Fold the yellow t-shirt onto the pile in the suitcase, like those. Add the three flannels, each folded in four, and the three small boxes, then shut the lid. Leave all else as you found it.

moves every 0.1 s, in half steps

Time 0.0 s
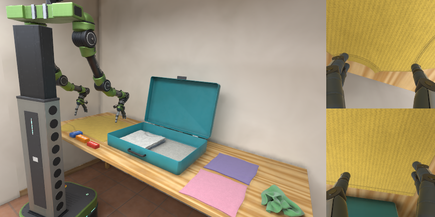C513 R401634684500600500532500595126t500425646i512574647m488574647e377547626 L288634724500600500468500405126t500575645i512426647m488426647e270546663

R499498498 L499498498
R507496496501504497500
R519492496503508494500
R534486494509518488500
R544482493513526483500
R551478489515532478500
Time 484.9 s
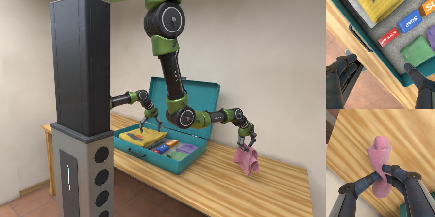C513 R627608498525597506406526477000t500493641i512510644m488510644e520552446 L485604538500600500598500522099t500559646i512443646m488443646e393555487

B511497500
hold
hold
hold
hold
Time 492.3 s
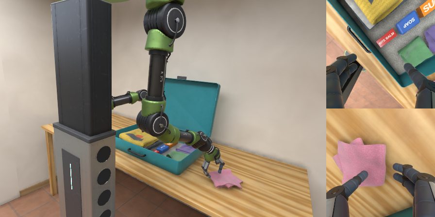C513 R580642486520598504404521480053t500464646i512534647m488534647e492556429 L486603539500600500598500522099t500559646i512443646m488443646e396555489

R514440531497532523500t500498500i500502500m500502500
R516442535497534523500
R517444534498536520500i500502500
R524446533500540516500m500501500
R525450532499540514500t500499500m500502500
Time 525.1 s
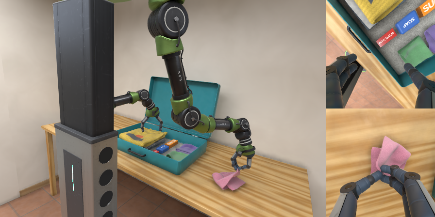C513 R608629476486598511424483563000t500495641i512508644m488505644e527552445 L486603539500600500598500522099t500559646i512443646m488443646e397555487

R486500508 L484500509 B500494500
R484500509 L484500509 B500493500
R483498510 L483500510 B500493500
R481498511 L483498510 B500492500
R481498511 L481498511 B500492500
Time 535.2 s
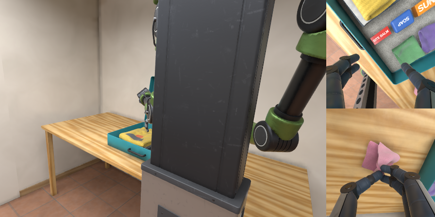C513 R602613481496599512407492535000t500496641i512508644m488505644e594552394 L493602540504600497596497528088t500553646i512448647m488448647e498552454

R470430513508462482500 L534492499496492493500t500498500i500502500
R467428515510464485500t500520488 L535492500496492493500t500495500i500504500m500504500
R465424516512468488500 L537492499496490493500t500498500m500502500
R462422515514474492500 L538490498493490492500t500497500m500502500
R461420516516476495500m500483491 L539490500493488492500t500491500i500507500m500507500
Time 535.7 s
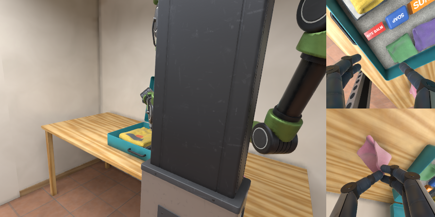C513 R595599485502598519401500511000t500496641i512508644m488505644e592552391 L500601540509599494594494534080t500549646i512452647m488451647e499552454

R459420517516478495500 L539490500492488491500t500500499i500501500m500500499
R457418518516476495500 L539490500492488491500t500494500i500506500m500506500
R456420516516476495500t500520488 L539490500492490491500t500500499i500502500m500502500
R458420515517478497500 L538490498493490492500t500495500i500503500m500504500
R461422513517482497500i500480490 L537490499493490492500t500499500i500502500m500503500
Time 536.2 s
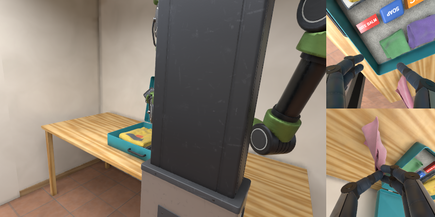C513 R587584489502596529400503496000t500497641i512508645m488505644e590553391 L508600541515598489590490542069t500543645i512457647m488457647e500552455

R465424511518486499500 L536492498493488492500t500495500i500504500m500504500
R468426509517490502500 L536492498492488491500t500499500i500503500
R470428508517492502500 L534494499492488491500t500495500i500503500m500503500
R472432507517492502500 L533494497490490492500t500489498i500508499m500508499
R472436507517492502500t500519488 L531494498492490493500t500499500i500501500m500501500
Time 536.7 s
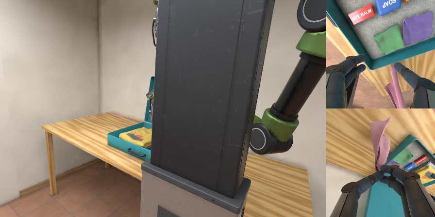C513 R581569492499592540401504489000t500497640i512508645m488502643e588552391 L514598541522596485586488549056t500535645i512463647m488462646e501552455

R475442505515492503500 L527494498494492494500t500496500i500505500m500505500
R480450505513494502500 L522494499495492496500t500504501i500499500m500500501
R488466503 L515496498
R493480500 L510496497i500499500m500499500
hold
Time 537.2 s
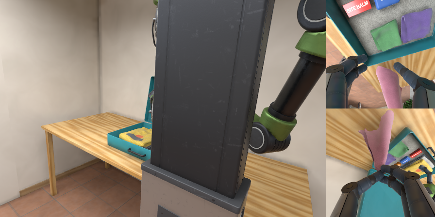C513 R577561493497588547401504485000t500498640i512508645m488502643e587552392 L519598541525595483584488554056t500537646i512464647m488464647e502552455

hold
hold
hold
hold
hold
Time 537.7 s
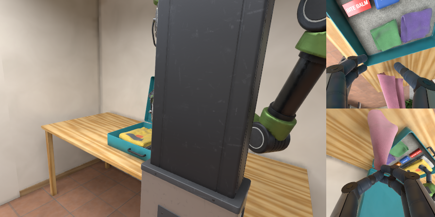C513 R576560493497588547401504485000t500498640i512508645m488502643e587552392 L519598541525595483583488554056t500537646i512464647m488464647e502552455

R504500495 L502498496
hold
R504500495 L502496496
hold
hold
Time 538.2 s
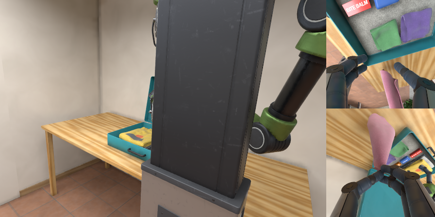C513 R577560493497588547401504485000t500498640i512508645m488502643e587552392 L519598541525595483583488554056t500537646i512464647m488464647e502552455

hold
hold
hold
hold
hold
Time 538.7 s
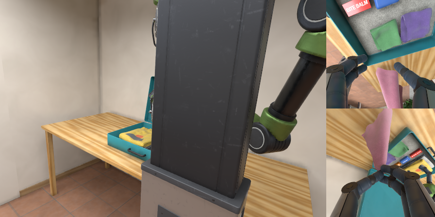C513 R577560493497588547401504485000t500498640i512508645m488502643e587552392 L519598541525595483583488554056t500537646i512464647m488464647e502552455

hold
hold
hold
hold
hold
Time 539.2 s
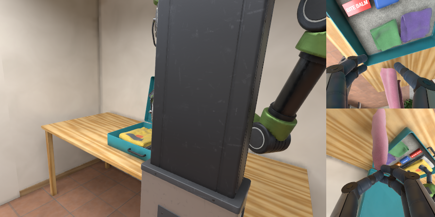C513 R577560493497588547401504485000t500498640i512508645m488502643e587552392 L519598541525595483583488554056t500537646i512464647m488464647e502552455

hold
hold
hold
hold
hold
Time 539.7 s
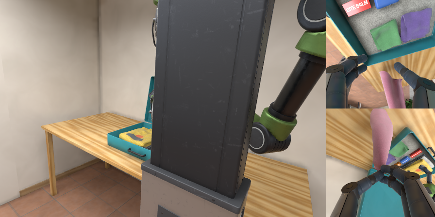C513 R577560493497588547401504485000t500498640i512508645m488502643e587552392 L519598541525595483583488554056t500537646i512464647m488464647e502552455

hold
hold
hold
hold
hold
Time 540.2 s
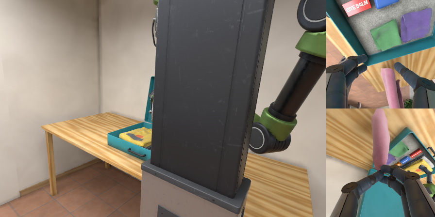C513 R577560493497588547401504485000t500498640i512508645m488502643e587552392 L519598541525595483583488554056t500537646i512464647m488464647e502552455

hold
hold
hold
hold
hold
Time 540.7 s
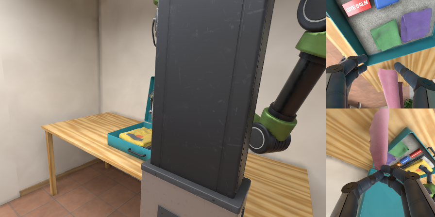C513 R577560493497588547401504485000t500498640i512508645m488502643e587552392 L519598541525595483583488554056t500537646i512464647m488464647e502552455

hold
hold
hold
hold
hold
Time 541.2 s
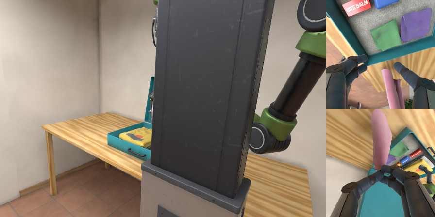C513 R577560493497588547401504485000t500498640i512508645m488502643e587552392 L519598541525595483583488554056t500537646i512464647m488464647e502552455

hold
hold
hold
hold
hold
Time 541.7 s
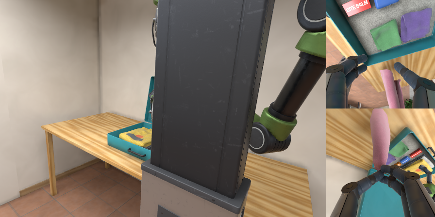C513 R577560493497588547401504485000t500498640i512508645m488502643e587552392 L519598541525595483583488554056t500537646i512464647m488464647e502552455

hold
hold
hold
hold
hold
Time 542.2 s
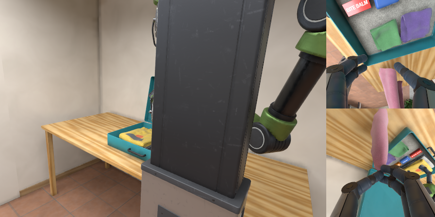C513 R577560493497588547401504485000t500498640i512508645m488502643e587552392 L519598541525595483583488554056t500537646i512464647m488464647e502552455

hold
hold
hold
R504498495501496497500 L504500495499500498500
R508496493500492496500 L507500492498500497500
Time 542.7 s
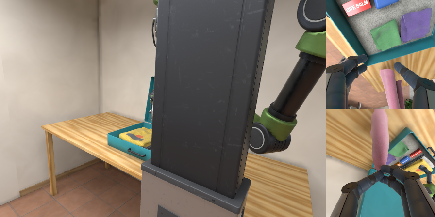C513 R577560493497588547401504485000t500498640i512508645m488502643e587552392 L519598541525595483583488554056t500537646i512464647m488464647e502552455

R512494493499486494500 L510502489497500495500
R514494492496480493500 L514502487497500495500
R515492494495476491500 L514502487497500495500
R517492493494474490500 L515502486496498493500
R518492492496474489500 L514504485496498493500
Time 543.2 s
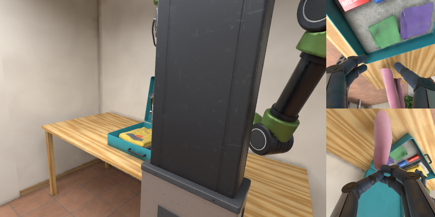C513 R579559492495590544404509472000t500498640i512508645m488502643e588552391 L521598539529594481583486554056t500537646i512464647m488464647e502552454

R518492492496474489500 L516504484494498494500t500501500i500499500m500499500
R518492492496474489500 L516504484494500494500
R518490492496474489500 L517504485494500494500
R518492492494474490500 L515504486496500493500
R518492492494474490500 L515504486496498493500
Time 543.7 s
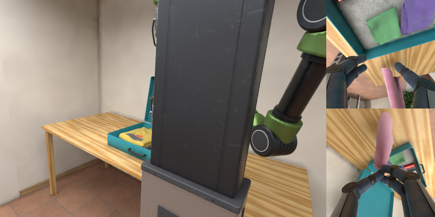C513 R583558491495592540412514455000t500498640i512508645m488502643e590553389 L525599536533592477582485555057t500538646i512463647m488463647e502553453

R518492492494474490500m500485492 L515502486496498493500
R518492492496474489500 L515502486496498493500
R518494492496474489500 L517502485496500493500
R519494489495472491500i500479489 L516504484496500493500
R521496488495472491500 L516504484496500493500
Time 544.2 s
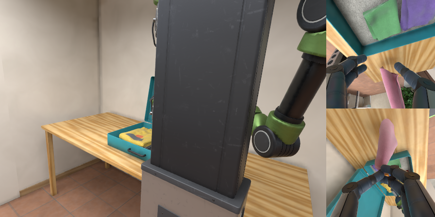C513 R586557490495594535422518440000t500499640i512508645m488502643e592553388 L528600534537589475581482556057t500538646i512463647m488463647e503553452

R522496490496472493500 L516506484t500501500m500499500
R522496490495472491500 L517506485495500496500
R520496491496472493500 L517506485494500494500
R519496489495472491500 L517504485494498494500
R521498488496474493500 L517504485496498493500
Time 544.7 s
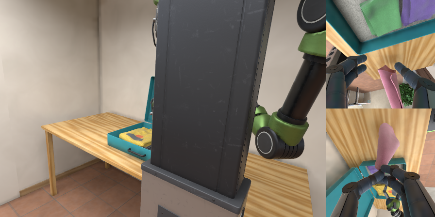C513 R590557489493595530436519425000t500499640i512508645m488502643e593554386 L531602532541587472580481557058t500538645i512463647m488463647e503553451

R521496488496474493500 L516504484496498493500
R521496488494474494500 L516504484496500493500i500499500
R522496490493472492500 L517504485496500493500
R520496491495472491500 L517504485496500493500
R520496491495472491500t500518489 L515506486
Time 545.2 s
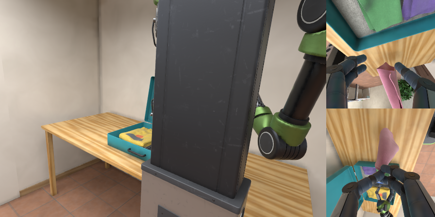C513 R594556487493596525452519414000t500499640i512508645m488502643e595554386 L534603529545584470579479558059t500538645i512463647m488463647e503554450

R517496490496472493500 L515504486497498495500
R517498490496476493500 L514504487497498495500
R514498492497482495500 L512502488495500496500
R510498494498488497500 L508502490
R506498494 L505500493499500498500
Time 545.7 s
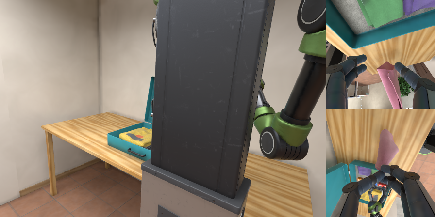C513 R597556486494597522466518408000t500499640i512508645m488502643e596554386 L537604527547582468578479559059t500538645i512463647m488463647e504554449

hold
hold
hold
hold
hold
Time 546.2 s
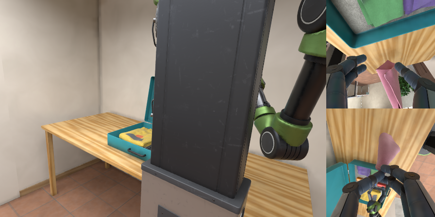C513 R597556485493597521468518407000t500499640i512508645m488502643e596554386 L537604527548582468578478559059t500538645i512463647m488463647e504554448

hold
hold
hold
hold
hold
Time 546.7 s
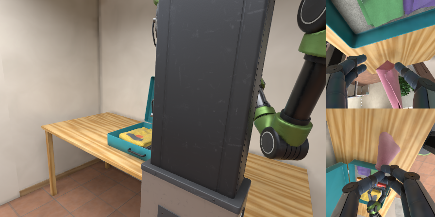C513 R597556485493597521468518407000t500499640i512508645m488502643e596554386 L537604527548582468577478559059t500538645i512463647m488463647e504554448

hold
hold
hold
hold
hold
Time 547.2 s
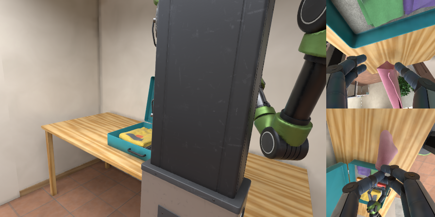C513 R597556485493597521467518407000t500499640i512508645m488502643e596554386 L537604527548582468577478559059t500538645i512463647m488463647e504554448

hold
hold
hold
hold
hold
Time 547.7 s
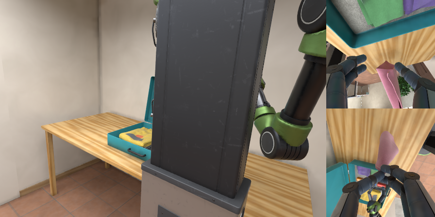C513 R597556485493597521468518407000t500499640i512508645m488502643e596554386 L537604527548582468578478559059t500538645i512463647m488463647e504554448

hold
hold
hold
hold
hold
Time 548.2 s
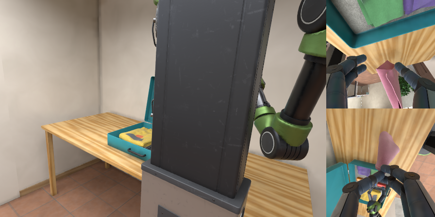C513 R597556485493597521467518407000t500499640i512508645m488502643e596554386 L537604527548582468578478559059t500538645i512463647m488463647e504554448

hold
hold
hold
hold
hold
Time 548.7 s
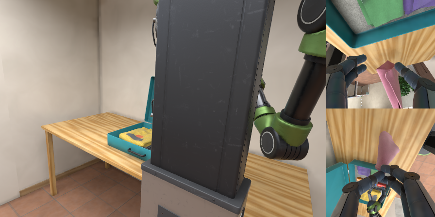C513 R597556485493597521467518407000t500499640i512508645m488502643e596554386 L537604527548582468577478559059t500538645i512463647m488463647e504554448

hold
hold
hold
hold
hold
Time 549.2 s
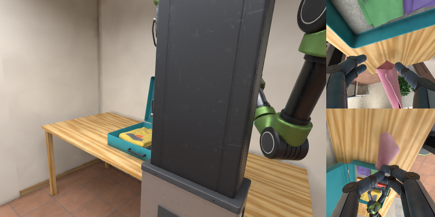C513 R597556485493597521467518407000t500499640i512508645m488502643e596554386 L537604527548582468577478559059t500538645i512463647m488463647e504554448

hold
hold
hold
hold
hold
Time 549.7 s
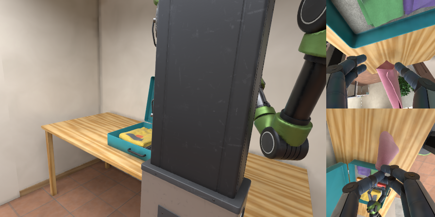C513 R597556485493597521467518407000t500499640i512508645m488502643e596554386 L537604527548582468578478559059t500538645i512463647m488463647e504554448

hold
hold
hold
hold
L511500487496498500500
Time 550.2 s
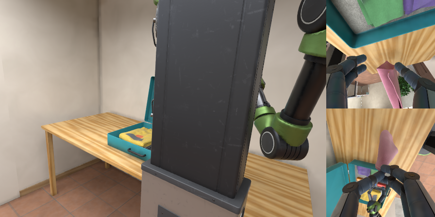C513 R597556485493597521467518407000t500499640i512508645m488502643e596554386 L537604527548582468578478559059t500538645i512463647m488463647e504554448

L522500478493494500500
L540502461487488501500
L553504448484482500500i500501500
L563504438481480499500
L567506436478478499500t500499500m500501500
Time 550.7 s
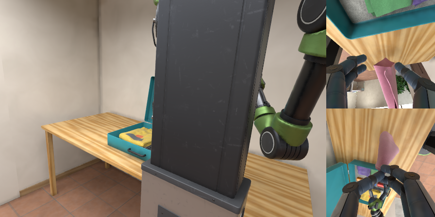C513 R597556485493597521467518407000t500499640i512508645m488502643e596554386 L544605520550579465573484567059t500538645i512463647m488463647e505555441

L568506435478478499500
L568506435478478499500
L568506435478478499500
L567504436478480499500
L557504443481482499500
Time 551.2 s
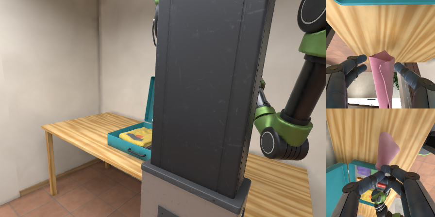C513 R597556485493597521467518407000t500499640i512508645m488502643e596554386 L558606508556573461562495578057t500538646i512463647m488463647e506556430

L544502453486486499500
L528502469
Rt500518489
hold
L501498497500498500500
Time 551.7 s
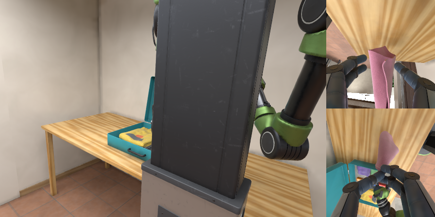C513 R597556485493597521467518407000t500500640i512508645m488502643e596554386 L564606502558571460557500582057t500538646i512463647m488463647e505556425

Ri500478489m500484491
hold
hold
L507502496t500499500
L516506495t500495500i500504500m500504500
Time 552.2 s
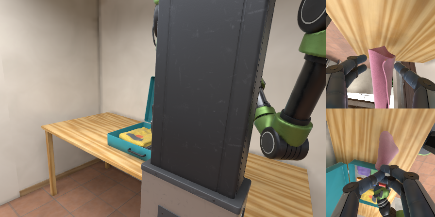C513 R597556485493597521467518407000t500500640i512508646m488502643e596554386 L564607502558571460556500583057t500537646i512463647m488464647e505556425

Rt500518488 L526510494t500497500i500503500
L536514495t500495499i500504499m500504499
L541516495t500489498i500509499m500509499
L543516494t500498500i500501500m500502500
L538514494t500494500i500505500m500505500
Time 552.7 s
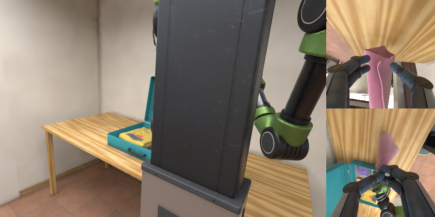C513 R597556485493597521467518407000t500500640i512508646m488502643e596554386 L571610501558571460556500583041t500529645i512470646m488471646e505556426

L532510495t500503501i500499501m500499501
hold
Li500499500m500498500
L503500498
hold
hold
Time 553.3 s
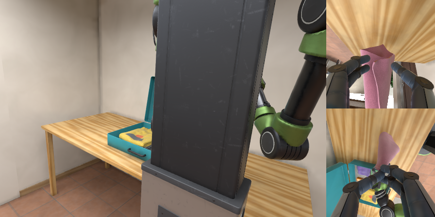C513 R597556485493597521468518407000t500500640i512508646m488502643e596554386 L574611501558571460556500583044t500531645i512470646m488470646e505556427

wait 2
L505498493t500501500i500499500
L509496488t500502500i500498500m500499500
L518494480
L524492477t500502500i500498500m500498500
L529490474
